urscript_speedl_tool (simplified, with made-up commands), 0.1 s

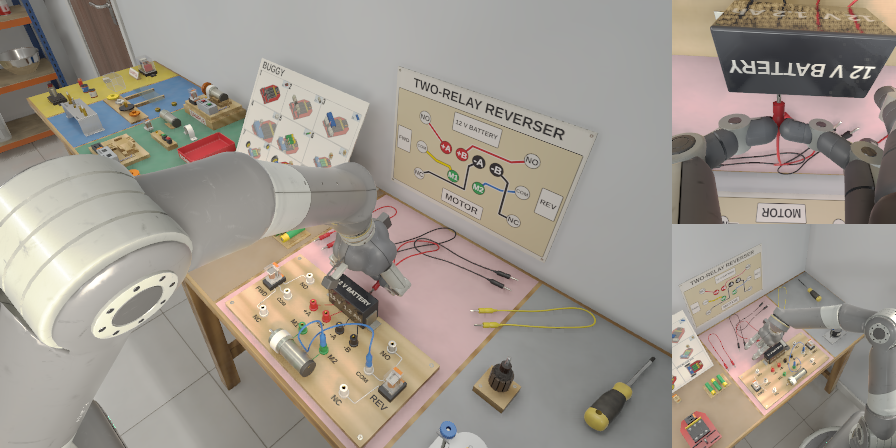R 64 648 572, 25 94 23, -68 0 74, 1, tips 0 -18 158, 30 95 176, 0 6 160, -30 95 176. Base. Camera 1553, -2 66 75, 100 3 0

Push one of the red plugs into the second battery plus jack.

speedl(in_tool([0.014, 0.000, -0.026, 0.00, 0.00, 0.00]), a=5)
rq_move(255)
set_thumb([0.000, 0.000, 0.000])
set_index([0.000, 0.000, 0.000])
set_middle([0.000, 0.000, 0.000])
set_ring([0.000, 0.000, 0.000])
set_base([0.000, 0.000, 0.00])
